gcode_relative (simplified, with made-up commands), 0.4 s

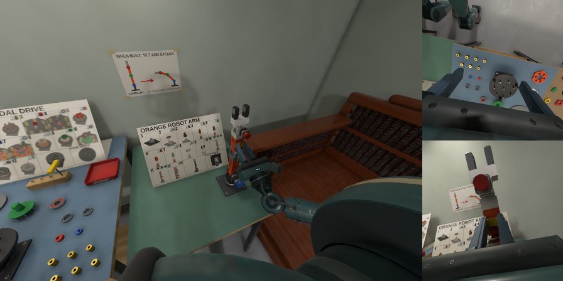R 442 -288 277, 94 1 34, 1 -100 0, 20. L 274 393 379, 0 0 -100, 0 100 0, 110. Base. Head -22 38. Camera 109 -32 622, 73 -29 -62, -37 -93 0

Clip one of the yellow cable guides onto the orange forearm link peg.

T1 G91 G1 X-1.3 Y-0.1 Z0.5 A0.2 B0.3 C-0.3 S30.6
